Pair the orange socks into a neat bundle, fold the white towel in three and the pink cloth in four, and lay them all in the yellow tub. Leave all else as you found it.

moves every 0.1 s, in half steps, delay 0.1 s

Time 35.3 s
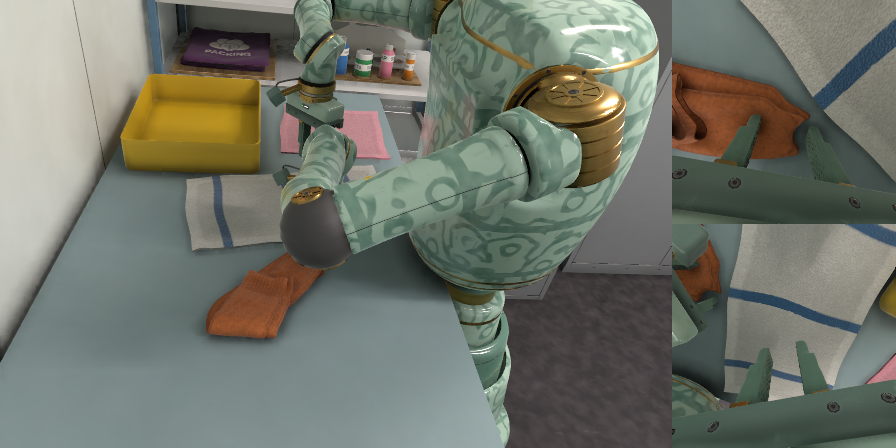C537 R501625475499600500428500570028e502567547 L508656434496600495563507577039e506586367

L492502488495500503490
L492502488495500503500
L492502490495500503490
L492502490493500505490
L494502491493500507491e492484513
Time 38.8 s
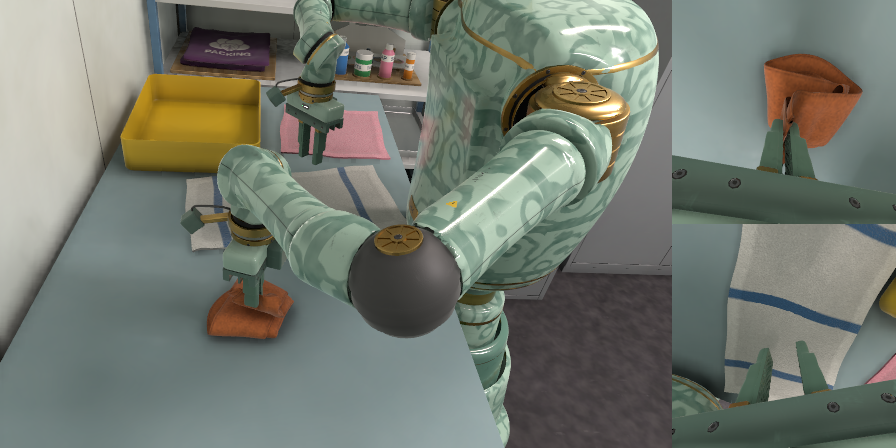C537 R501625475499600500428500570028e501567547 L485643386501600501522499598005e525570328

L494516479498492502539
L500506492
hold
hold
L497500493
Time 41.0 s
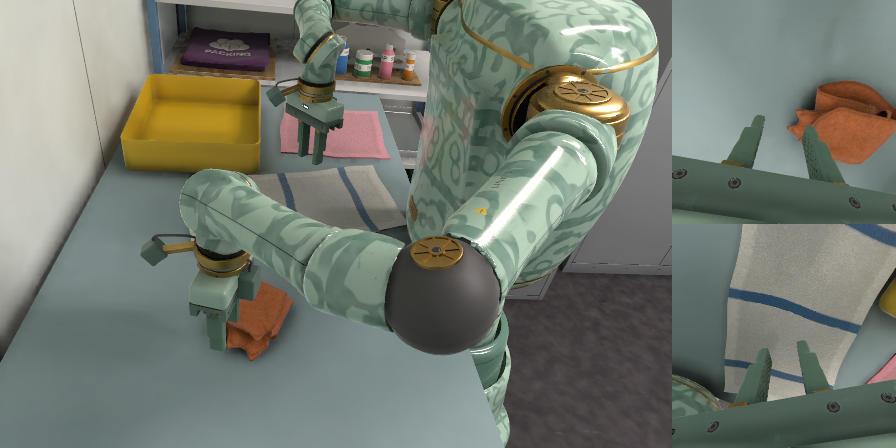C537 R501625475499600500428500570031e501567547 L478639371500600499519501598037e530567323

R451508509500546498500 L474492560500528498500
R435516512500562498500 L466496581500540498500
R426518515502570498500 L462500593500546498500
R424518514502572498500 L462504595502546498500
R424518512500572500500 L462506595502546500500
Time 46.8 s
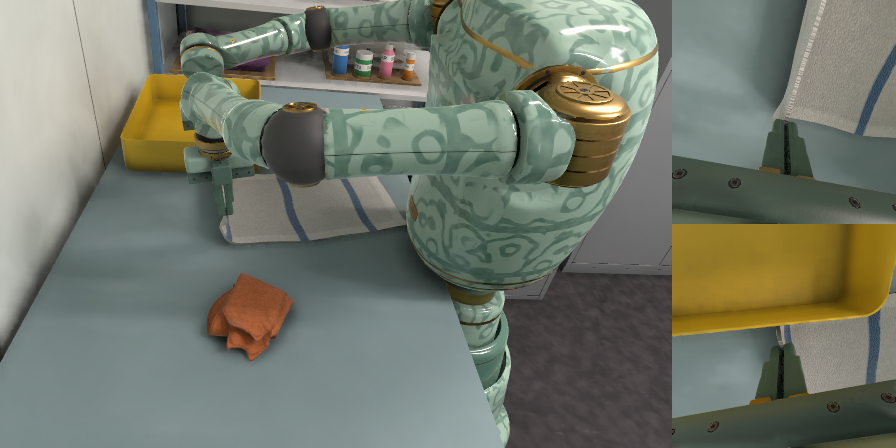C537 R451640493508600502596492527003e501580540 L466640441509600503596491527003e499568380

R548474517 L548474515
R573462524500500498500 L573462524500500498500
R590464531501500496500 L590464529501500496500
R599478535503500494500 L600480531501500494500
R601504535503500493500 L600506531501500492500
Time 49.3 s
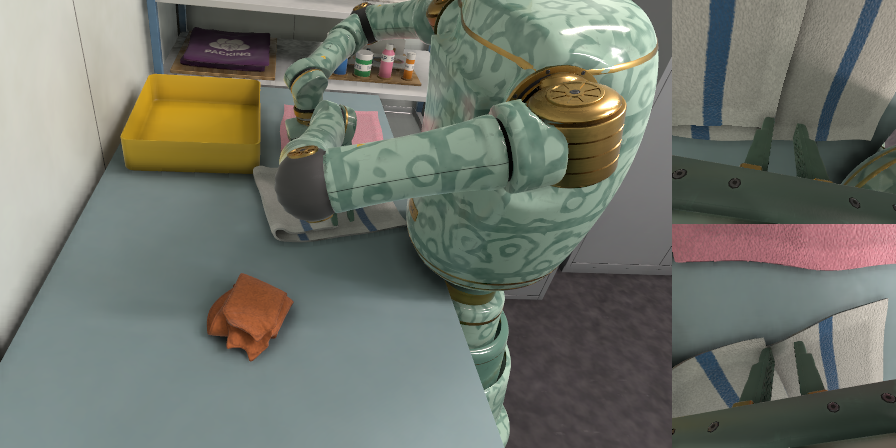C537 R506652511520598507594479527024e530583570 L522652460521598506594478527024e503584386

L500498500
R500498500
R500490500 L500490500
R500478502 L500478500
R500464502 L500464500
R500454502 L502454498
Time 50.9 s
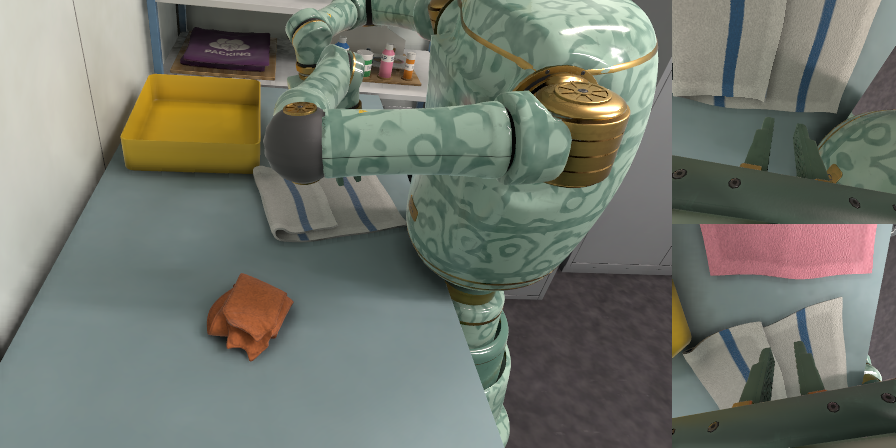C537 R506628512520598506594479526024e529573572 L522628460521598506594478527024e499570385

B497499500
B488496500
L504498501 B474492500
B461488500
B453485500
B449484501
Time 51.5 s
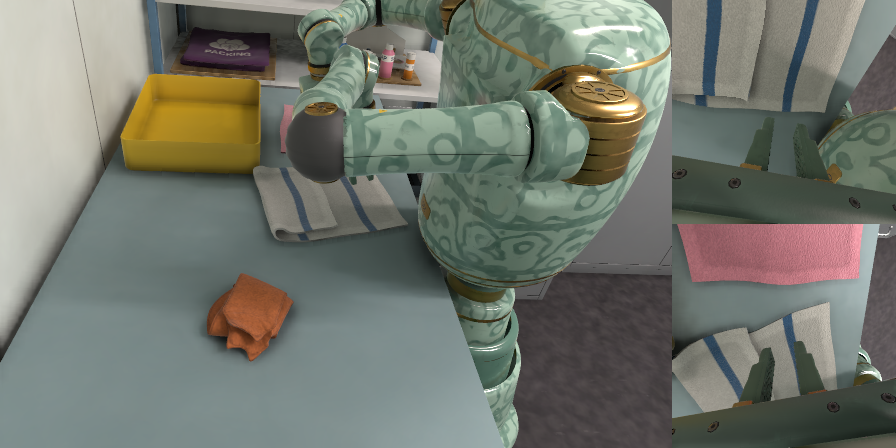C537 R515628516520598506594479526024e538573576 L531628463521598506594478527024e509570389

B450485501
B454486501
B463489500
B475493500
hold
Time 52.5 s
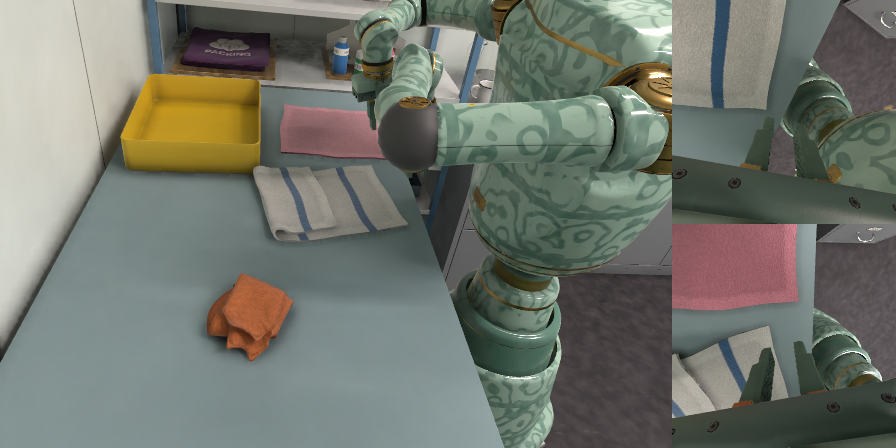C537 R541628526520598506594479527024e564573586 L557628473521598506594478527024e535570399

hold
R498512498499500504507 L498512498499500504507
R499526494496500511509 L496526497496500509509
R500550490493500517500 L493550495495500517500
R497570485492502521500 L489570494494500523500
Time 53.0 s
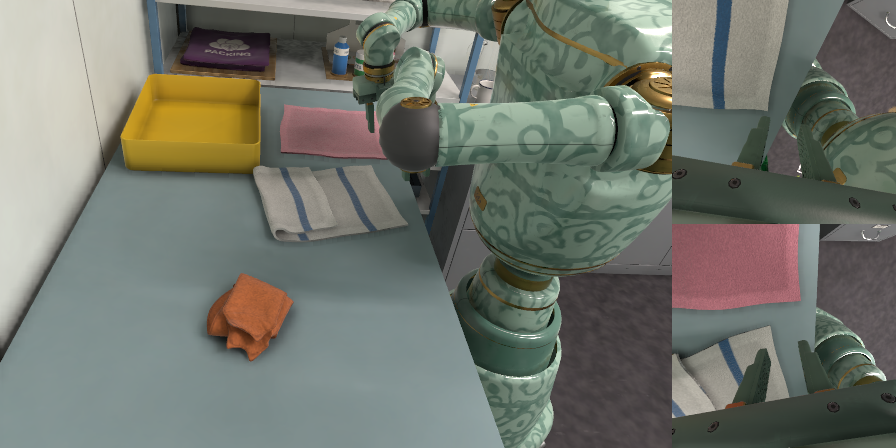C537 R541630525517598505595483527033e565574586 L557630473518598505594481527033e535570399

R495580485492502523500 L489580492494502523500
R497576485492500523500 L489578494494502521500
R498560489495500517500 L493560495495500517500
R500538492496500511500 L494540497495500513500
R499518496 L498518498
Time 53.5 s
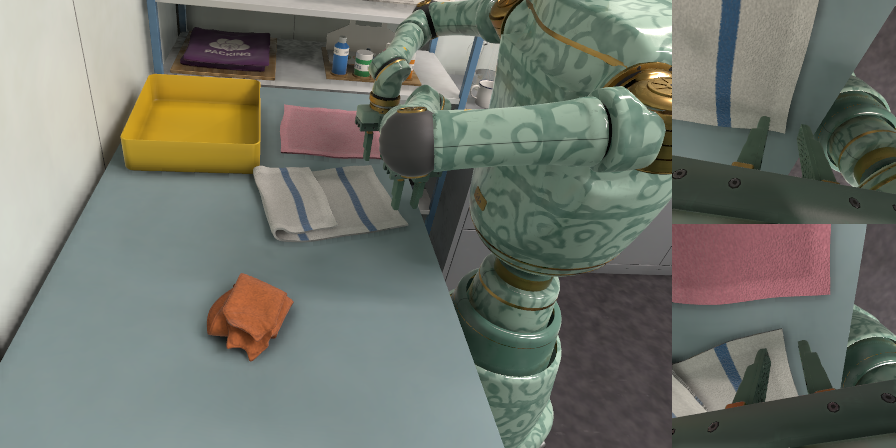C537 R540649522499600499596501527033e570581587 L554649471500600499596500527033e536576404

R500506498499500504500
hold
hold
R500502502 L500502498
R493516503 L501518494
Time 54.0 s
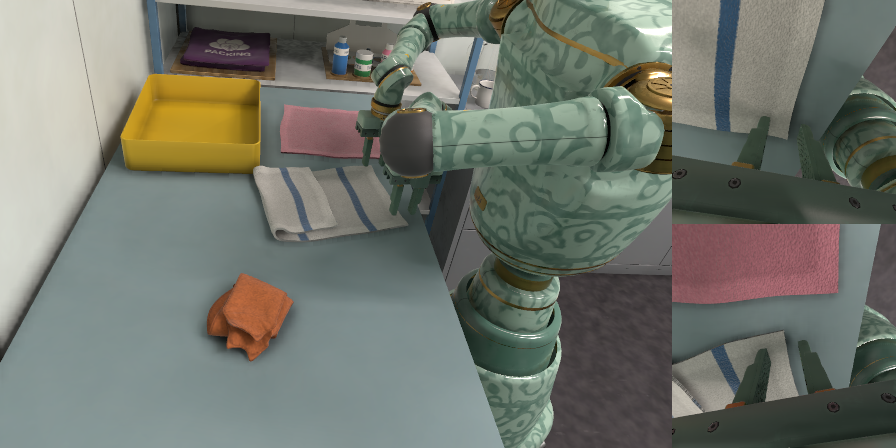C537 R540652521496600499596505527033e571582587 L554651471497600498596503527033e536576405

R489530502 L500532492
R492526500 L499526494
R496512499 L501512496
L502506498
hold
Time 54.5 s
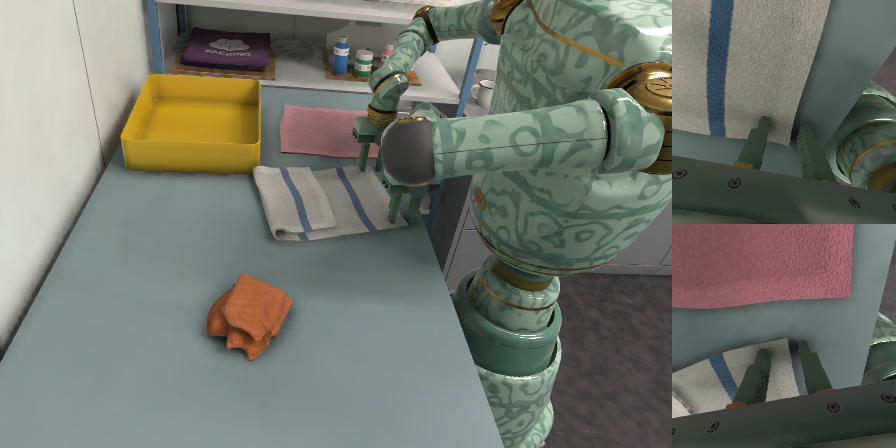C537 R538656522496600499596505527033e571584586 L554656470497600498596504527033e537579405

R498504502
hold
hold
R494502499500500500491 L496504497500500500490
R488502498500500502481 L491502496500500502480
R488504498500500502500 L491502496498500502500
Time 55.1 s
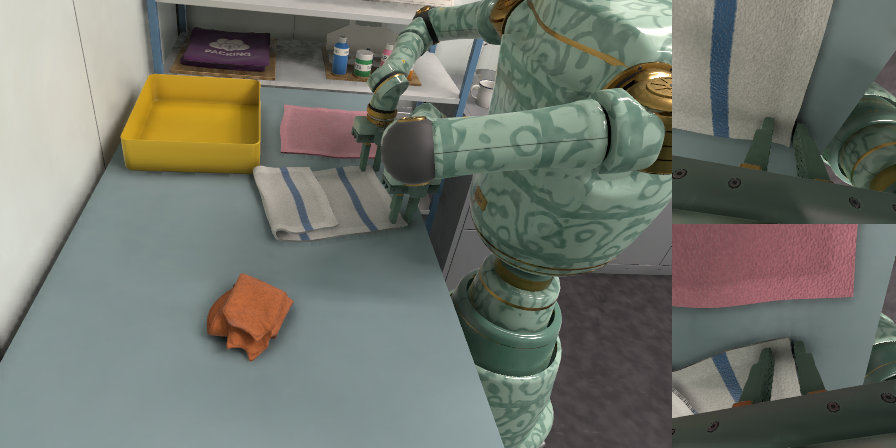C537 R537656522495600498596505527016e571584586 L553656470495600499596505527015e537579404

R486504497499500504492 L489504496497500504493
R485504495499500506492 L487504495499500504493
R485504495 L485506495499500504500
L487506495
R492502499 L491502496
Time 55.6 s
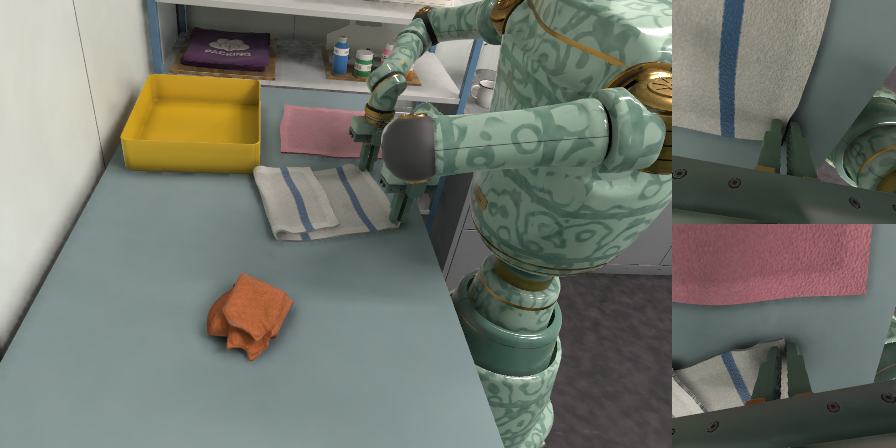C537 R535656521492600498596508527009e570585585 L551656469493600498596508526008e537578404

R486490497 L485490493
R475472493500500502500 L475470491500498502500
R460444486 L462444487
R452424483500500502495 L454424483498500502495
R458430486 L460430484
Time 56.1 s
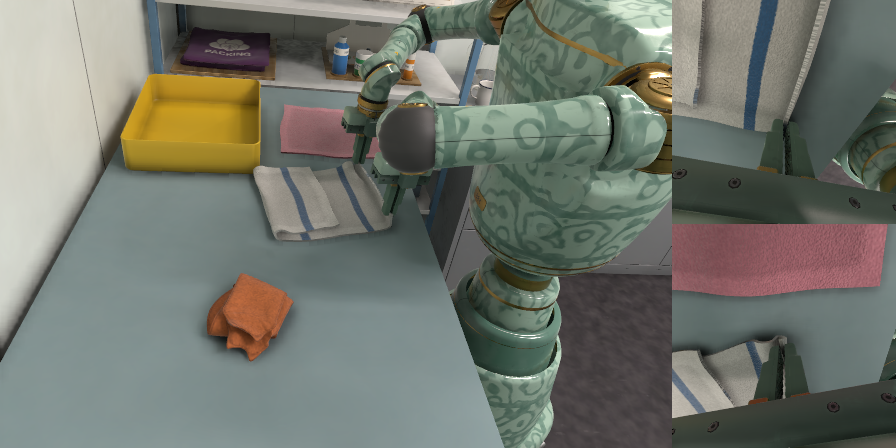C537 R527645519491600497596509527003e565583584 L544646467492600497596509527003e535570400

R471452491 L472450489
R487476495 L487474495
R496490497
hold
L500500500
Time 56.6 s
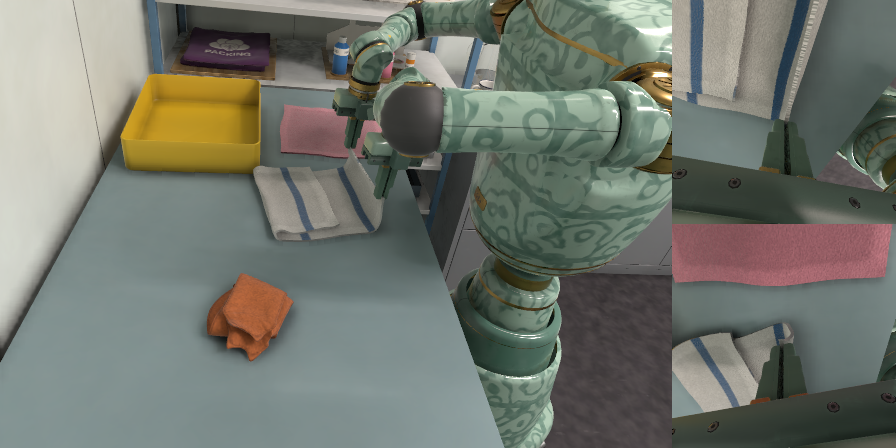C537 R524639517491600497596509527003e562581583 L540639465492600497596509527003e534564398

R498500500 L498498498
R487494495 L487492493
R471484491 L471484491
R448472482500500502500 L448474482500498502500
R429464477 L431466477
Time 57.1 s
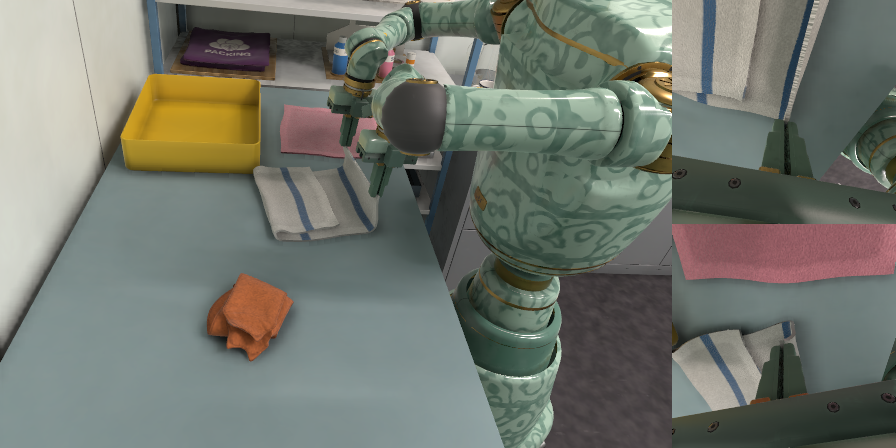C537 R518635515490599497596510527003e558581580 L534636463491600496596509527003e534562396

R420466473499498504500 L422464473
R416474470 L420474473499500504500
R416496470497500506500 L418494470497500507500
R416518470497500507500 L418516470497498507500
R416534472496498509500 L416530472499498508500
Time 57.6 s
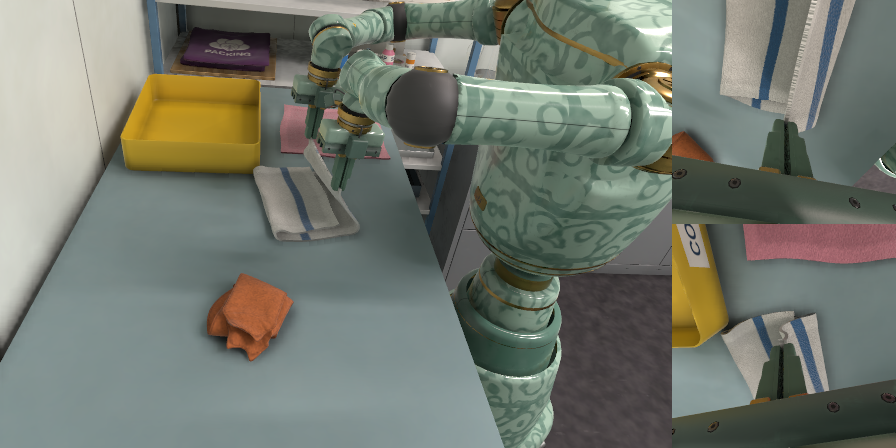C537 R498631509488599495595513528003e548580571 L515632457488599495595513528003e534557391

R420538473498498510500 L420536473498498510500
R429544475498500510500 L431542475498500510500
R441546479498500510500 L441544479499500508500
R451548481497500507500 L450548483497500507500
R456546484499500508500 L458546486
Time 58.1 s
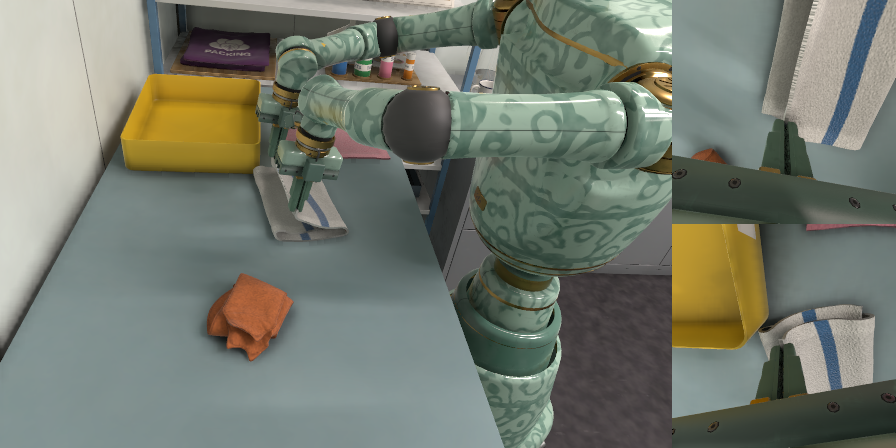C537 R478643502481598493594520528003e540588556 L495644450482598493594519528003e534565393

R466538487499500506500 L469536490499500506500
R477526492499500504522 L479524492501500504521
R491514496 L491512496
hold
hold
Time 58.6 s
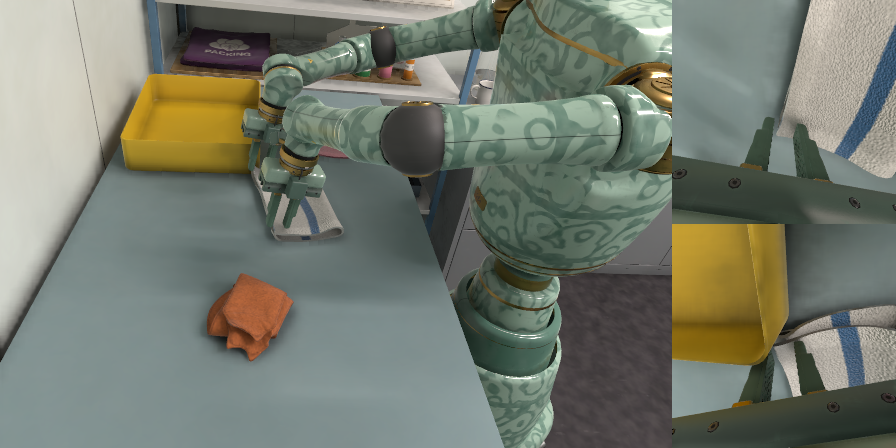C537 R472649500479598493593522528025e539591551 L490650448480598493593522528024e535569394

R500498500 L498498500
R489498496 L487498495
R475498491 L475498491
R468500488 L472500489
R470500488 L471500491
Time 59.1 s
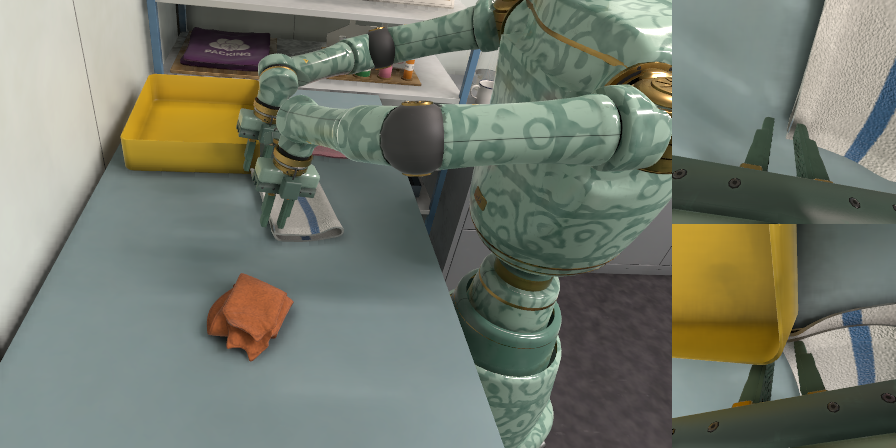C537 R469649499479598493593522528025e537590549 L486650447479598493593522528024e535569395

R481498492 L481498494
hold
hold
hold
hold
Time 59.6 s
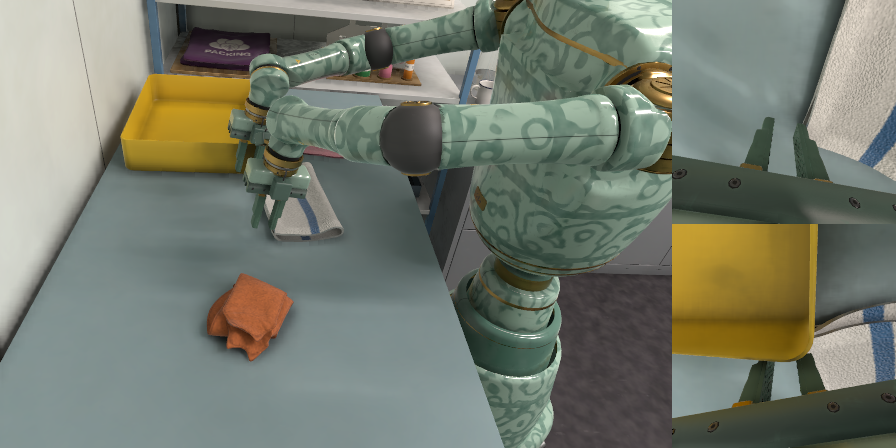C537 R465649498479597493593522528025e535590544 L483650446479598493593522528024e535570396

hold
R502492500 L502490500
R502482500 L502480500
R502470500 L502466500
R502462500 L502456500
R500458500 L500454500
R502458500 L500454500
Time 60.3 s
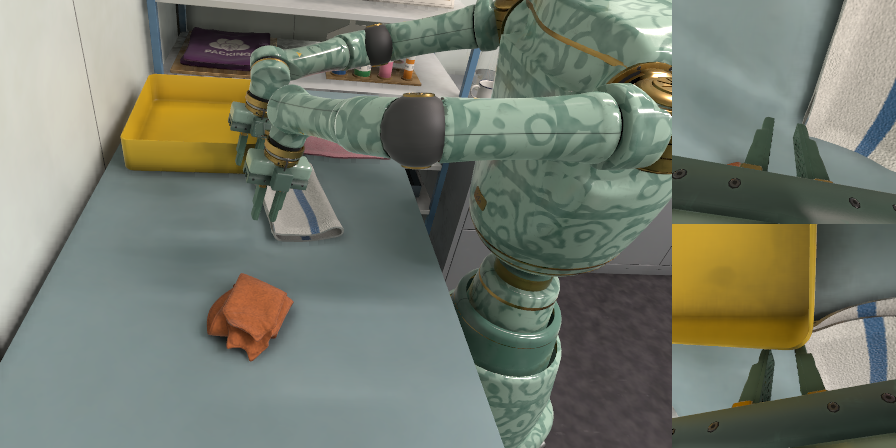C537 R466642498479597493593523528025e535586546 L483642446479598493593522528024e534564394

R502446502 L502444500
R502436502 L502434500e500466492
R500442500 L502444500
R500464498 L502464500
R500486500 L502484500
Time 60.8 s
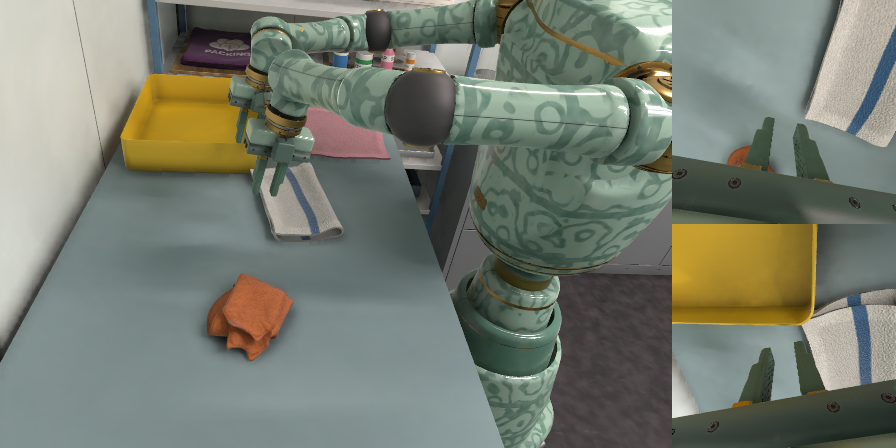C537 R466629498479597493593523528025e533579548 L483629446479598493593522528024e534557392

R500494500
R502498500
hold
hold
hold
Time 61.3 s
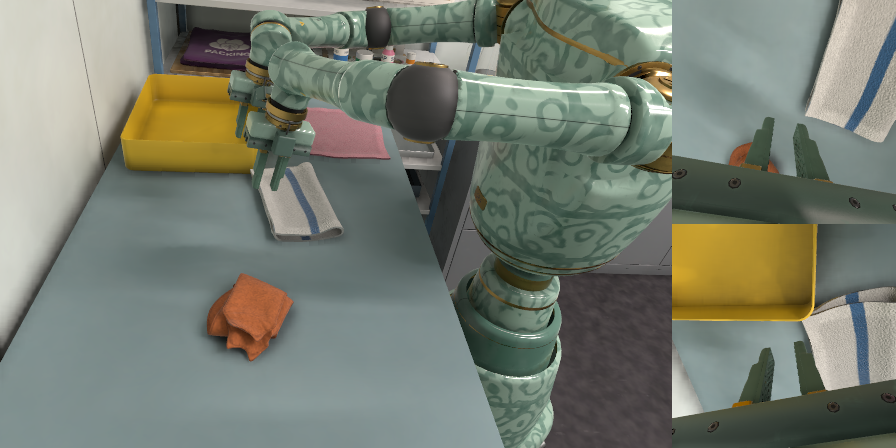C537 R466628498479597493593522528025e533579548 L483627446479598493593522528024e534556392

B501499498
B503498491
B507496482
B511494473
B514491465
L500500500 B516489457
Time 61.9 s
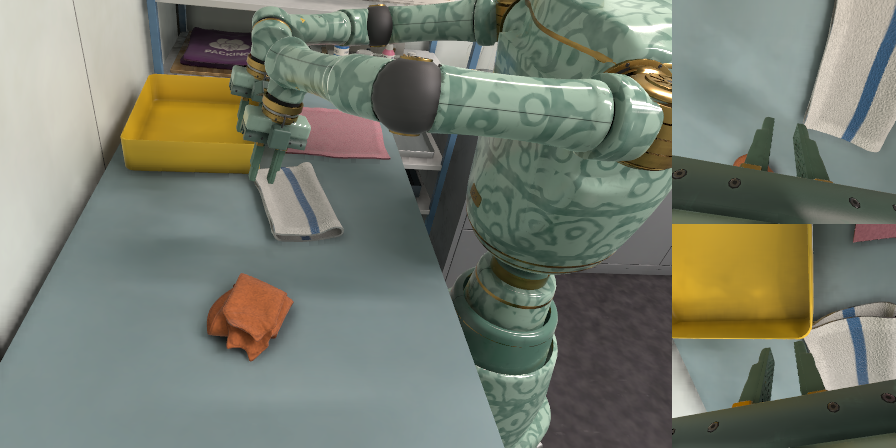C537 R465628506478597494595522524025e534579554 L480627454479598494595522524024e529556398

B518488451
B520487447
B521486445
B521486444
B521487445
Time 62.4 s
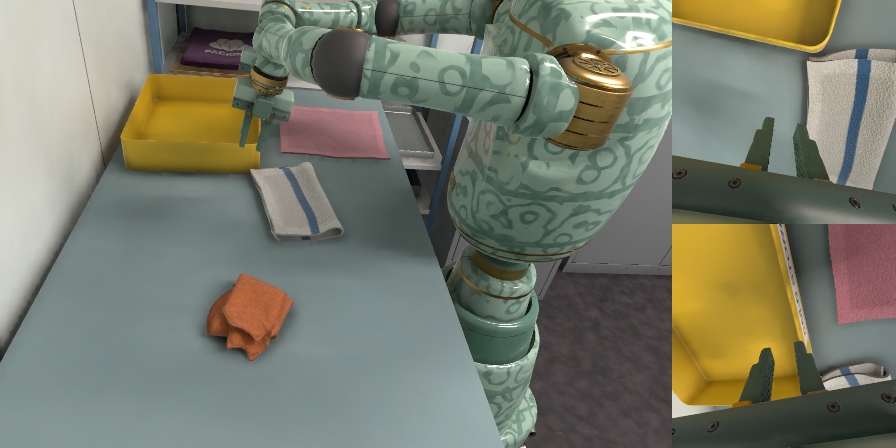C537 R466628544478597498597522505025e545579579 L470628490478598498597522505024e505556428

B520487448
B518488453
B515490459
B513492466
B510494475
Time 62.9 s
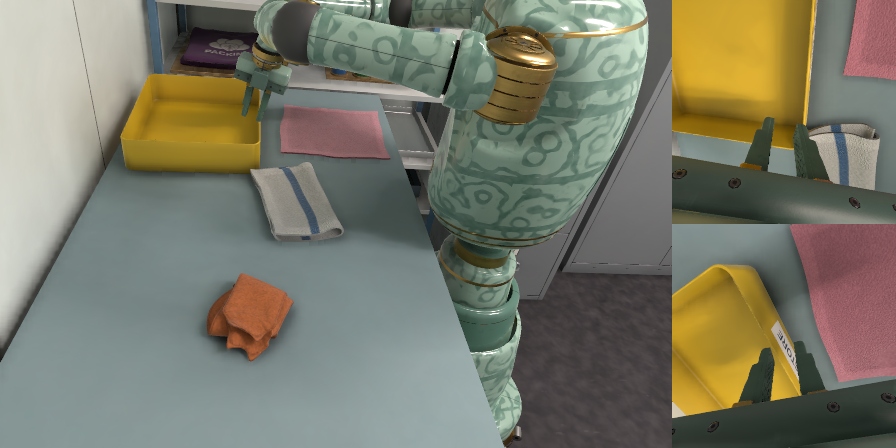C537 R474628576478597502597522488025e556579596 L468628522478598502597522488024e493556453

B506496485
hold
hold
hold
hold
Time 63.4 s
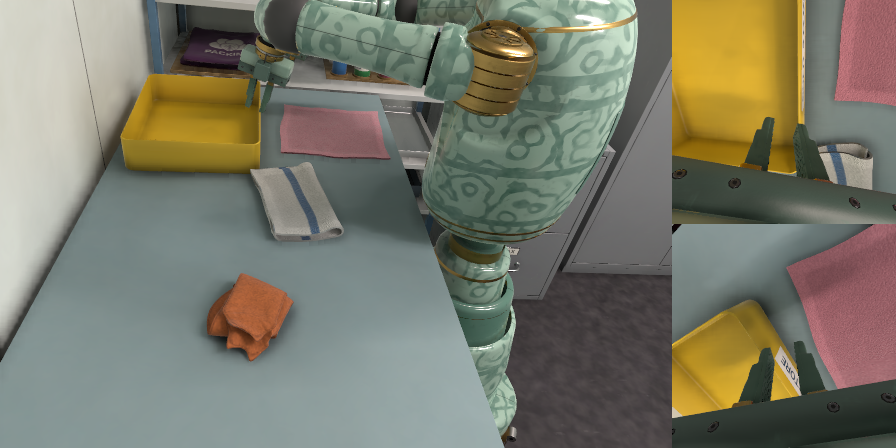C537 R476628583478597503596522484025e558579598 L468627529478598503596522484024e491556458

hold
hold
hold
R522500504500498498506 L524500502500498498507
R545504510501496496509 L550504507500496498509
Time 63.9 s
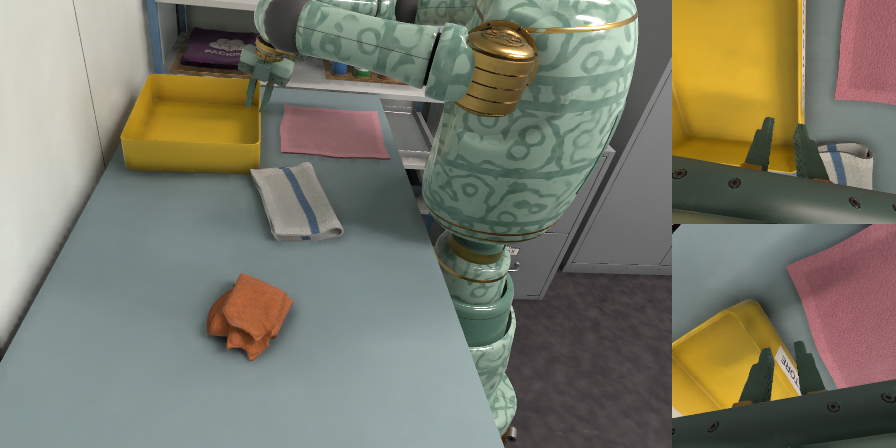C537 R476628583478597503596522484027e559579599 L468628529478598503596522485028e491556458

R579510521501494494500 L587510512501494496500
R605516526499492494500 L617516516500492492500
R619520528500490492500 L633520517500490490500
R620520531500490490500 L635522519500490492500
R620522531500490490500 L635524517500490492500
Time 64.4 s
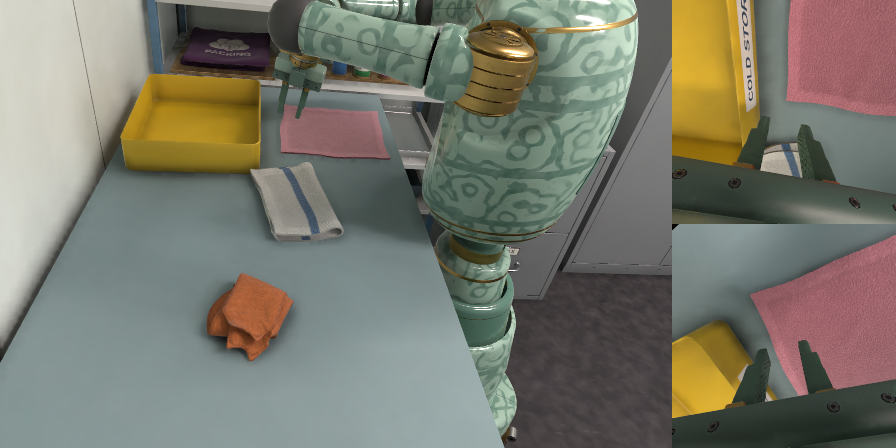C537 R499632589483599502598517491034e580580611 L495631532484599502598516491033e493558463

R623524529500490490500 L637524518500492490500
R623524529500490490500 L635522517500490490500
R623524529500490490500 L635524517500490492500
R616526530500490490500 L631526518500490492500e541542552
R607530526500490492500 L623530515500492492500
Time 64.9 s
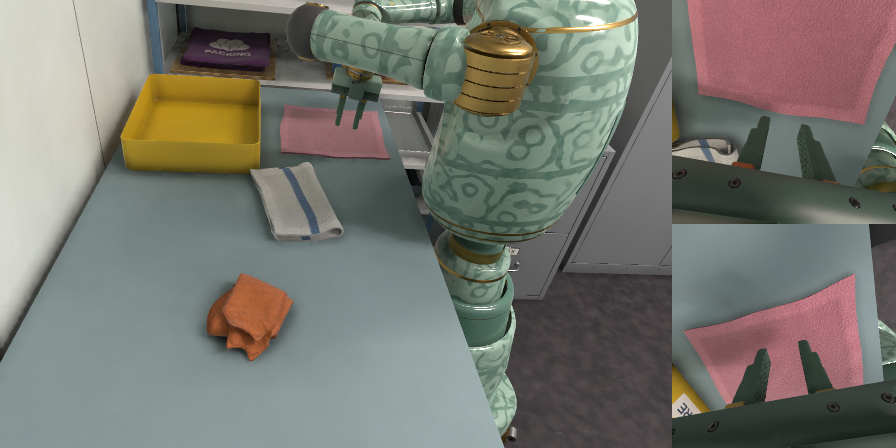C537 R531638596491600501600509499034e607576618 L530638537491600500600509500033e502566477

R582544519499492494500 L597544512501494492500
R555556512499494496500 L570556509501496494500
R531552506499498496500 L538554505
R518538503 L520540504500498498500
R508520501 L508522500
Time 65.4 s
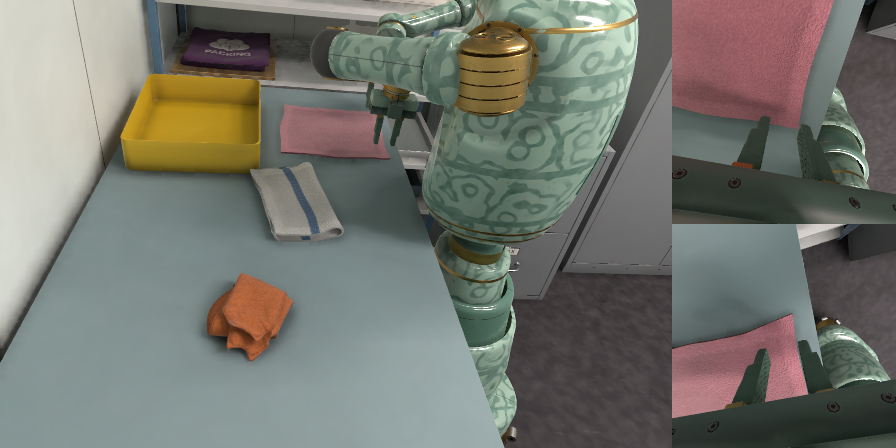C537 R547651600496600500600504504034e616574618 L550649540496600499600504504033e510577484

hold
hold
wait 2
R500498498
hold
L500500500
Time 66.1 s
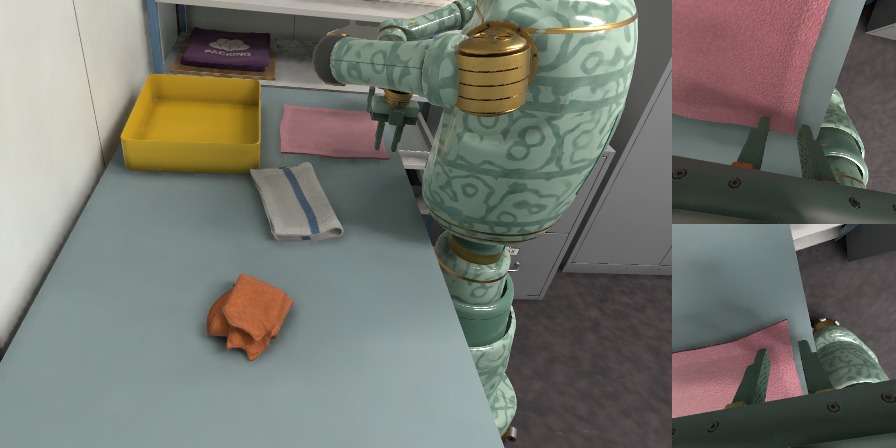C537 R548652600496600500600504504034e616575618 L550651540497600500600503505033e511578484

R500498500
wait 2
R500502500 L502502500
R502516511 L504516501
R503530519 L507530503
R501526516 L506526503
R501514506 L502514500
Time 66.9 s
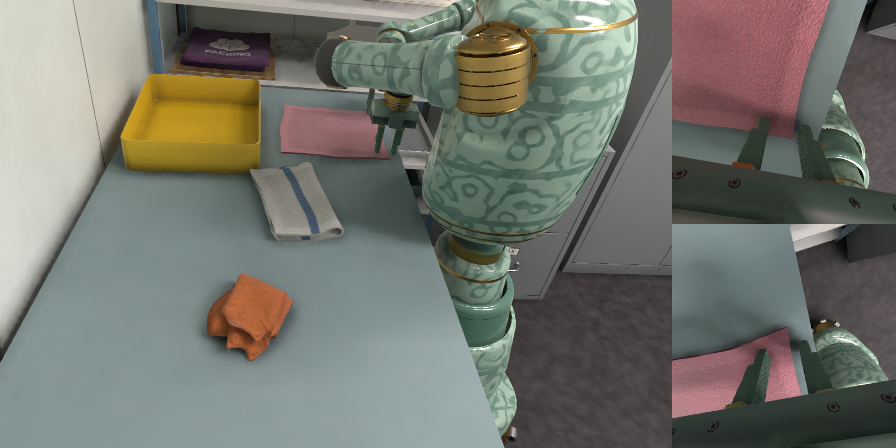C537 R548655602496600499600504504033e616576618 L551655540497600499600503505033e513580484

R501510504
R501508504 L500506502
R501506504
hold
hold
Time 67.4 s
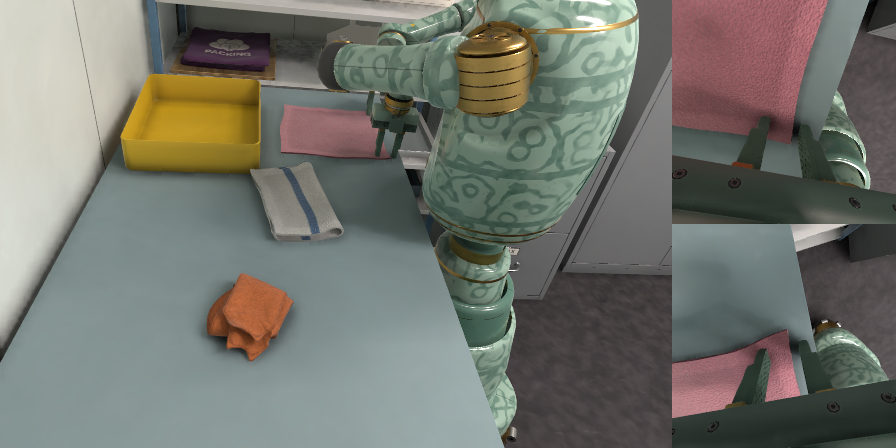C537 R548655603495600499600505505034e616576618 L552656540496600500600504505033e513581484

R495504505500500500490 L494504501500500502490
R491504504500500500480 L490504500500500502480
R487504504502500502500 L490504500500500502500
R490504500501500504492 L484506499499500504493
R486506499501500504493 L482506499499500506493
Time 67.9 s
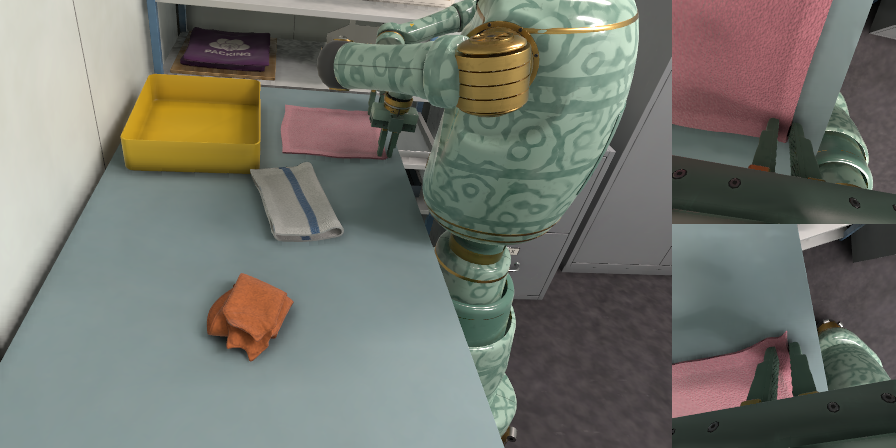C537 R546655603493600500600507505006e616576618 L550656540494600500600506505005e512580484

R488506500499500504500 L484506497499500504495
R490506500
R492502500 L490504498500500502500
R486492499 L484492499
R476474500 L474474497
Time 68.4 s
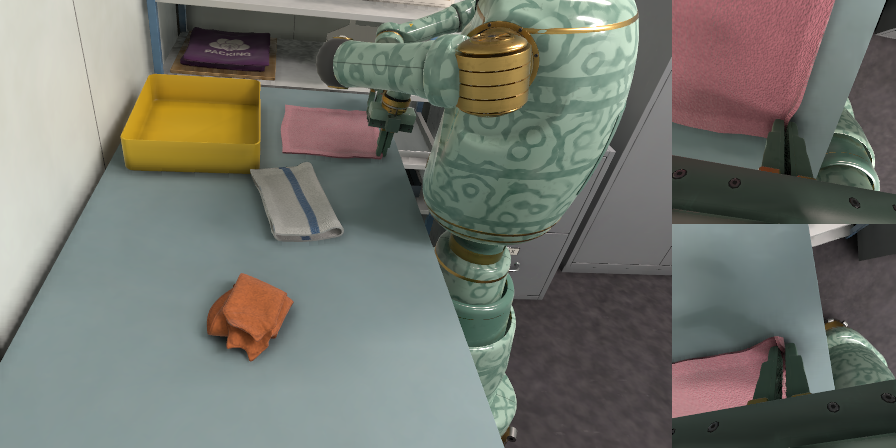C537 R544655603492600499600508505006e615576618 L548656540492600500600508504003e512579484

R462448499 L462446497
R454430497502500502500 L454428495500500502500
R460438499 L460434497
R472458499 L472454497
R486478499 L486476497
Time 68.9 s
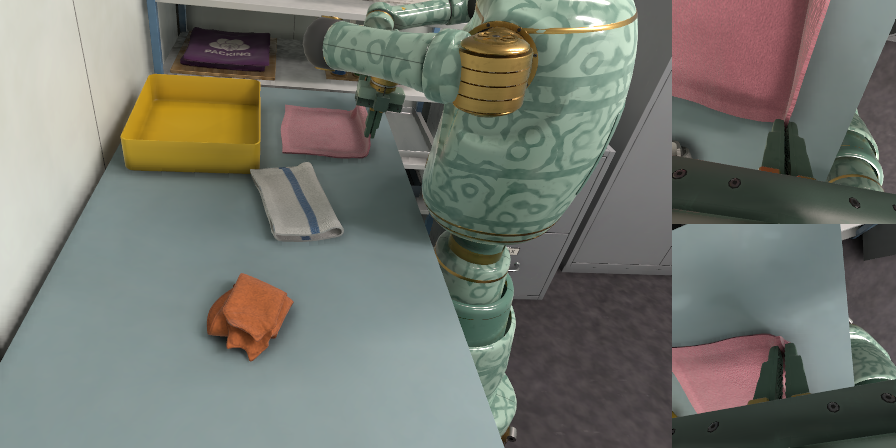C537 R534641602491600499599509505006e609576618 L537642540491600500600509505003e505568480

hold
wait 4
L500500498
L500502498
hold
hold
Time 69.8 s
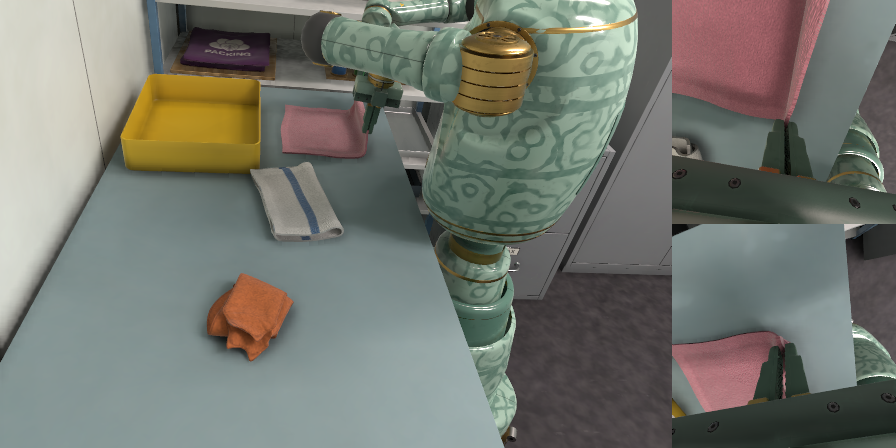C537 R533640602491600499599510505006e608575618 L537641539491600500600509504003e505568480

hold
R486492499 L486490497
R470484498 L466480498
R444474496500500502500 L438466496500500502500
R425470496 L417460497
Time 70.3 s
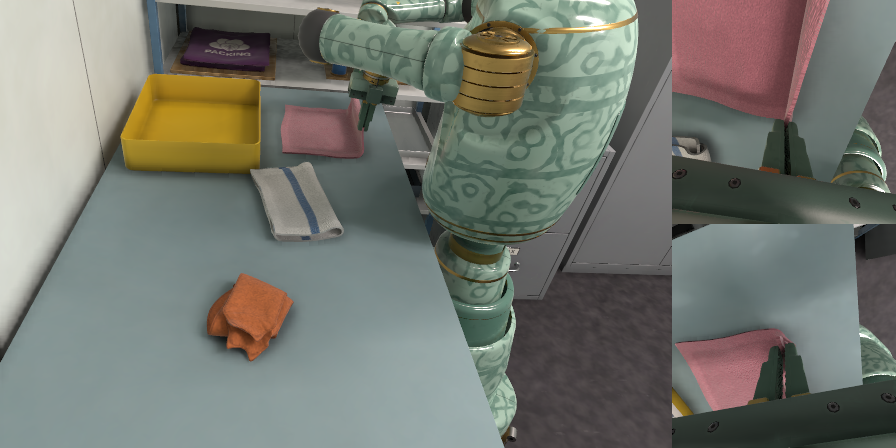C537 R527638602490600499599510505006e603577618 L530637539491600500599509504003e502565477

R416476494501500504500 L407470495499500504500
R412492494501500506500 L405488494499500506500
R410514493500502510500 L403512494498500510500
R412532494500502510500 L403532494498500510500
R420542493500500510500 L412546494500500510500
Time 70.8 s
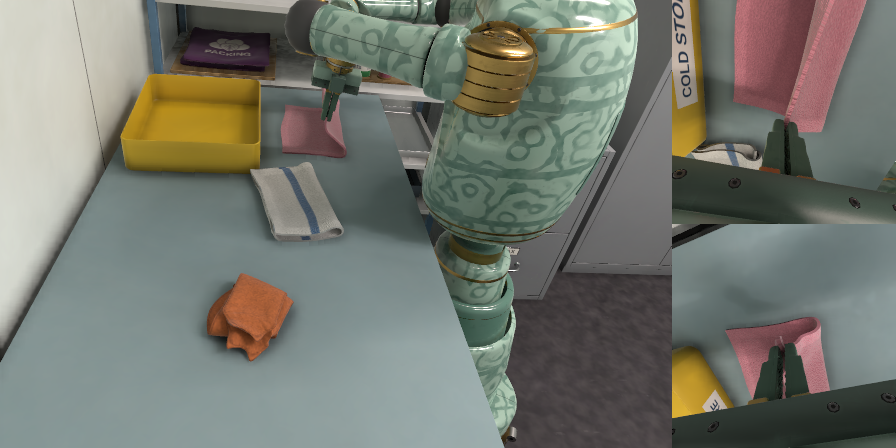C537 R507637601485599499599515504005e588580614 L508635538486599499599514504003e498561472

R428544495500500510500 L424550494500500510500
R440544495500500510500 L438550496500500508500
R452544497500500508500 L448550496500500508500
R466536498499500506495 L462540499
R478524498499500504519 L476528500501500504522
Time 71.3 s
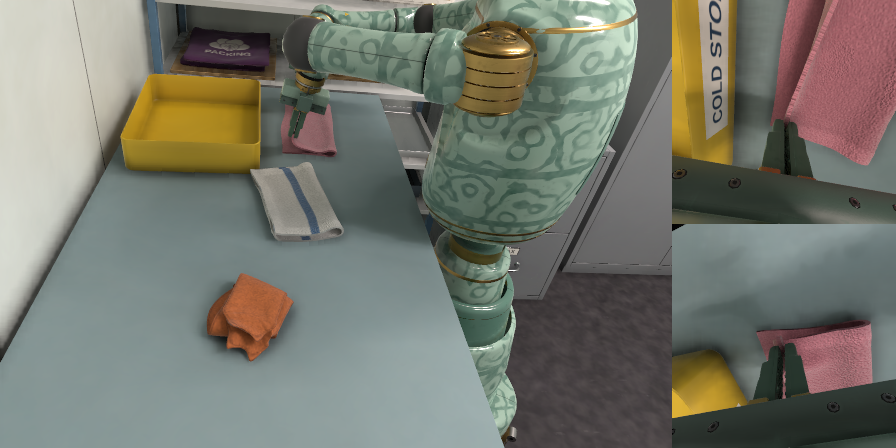C537 R490648600479598499598521505005e574587606 L490648537479598498598521504003e498568470

R490512498 L490514498
L498504500500500502500
hold
R498500500 L500498500
R486500499 L486498497
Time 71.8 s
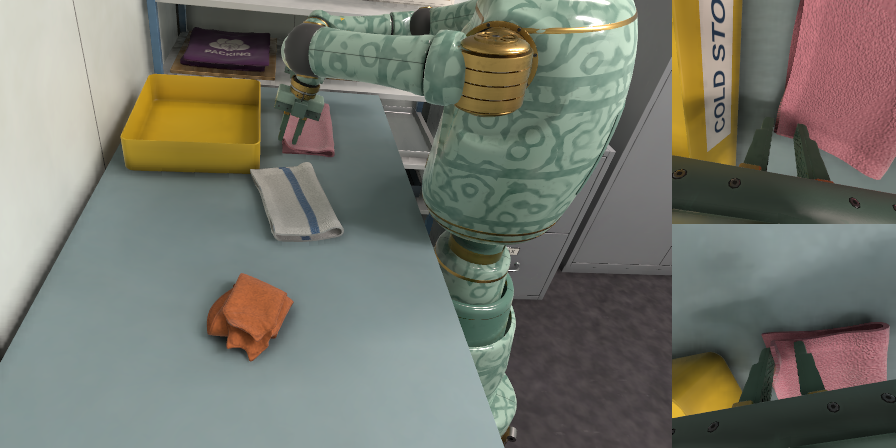C537 R488650600478597499597522505024e572589604 L487651537478598498597522504025e498570471

R474498497 L472498497
R466498496 L466500498
R468498498 L470500498
R480500498 L482498499
L494498499
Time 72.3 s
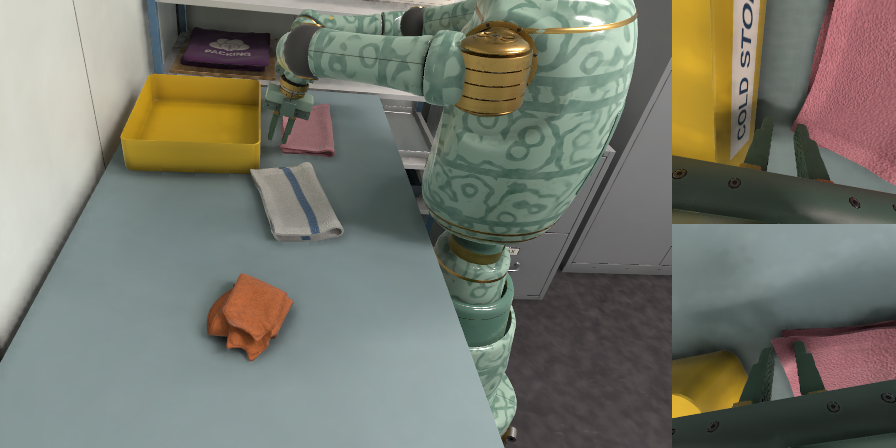C537 R481650600478598498597522504024e565589600 L480651537478598498597522504025e498571470

hold
hold
R502490500 L502490498
R502480500 L502480498
R500466500 L500464500
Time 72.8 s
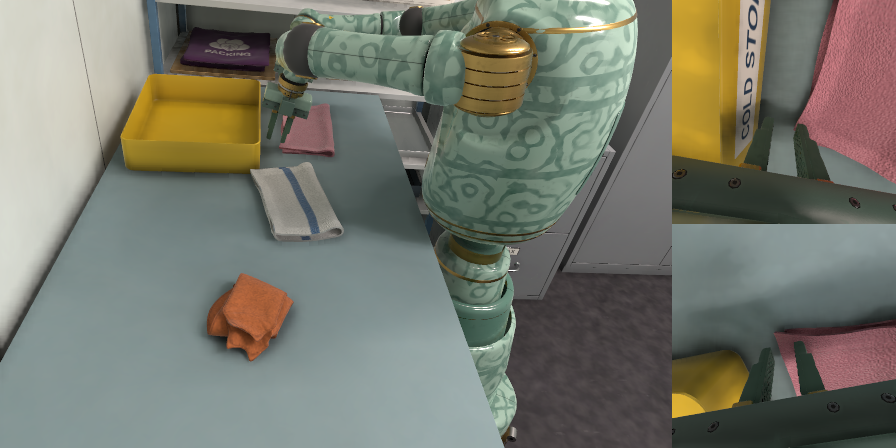C537 R481648600478597499597522505024e565588600 L480649537478598499597522504025e498570470

R500460500 L500456500e493478493
R500456500 L502454500e493478493
R502454500 L500452498
R502442498 L502440498
R500428500 L502428500
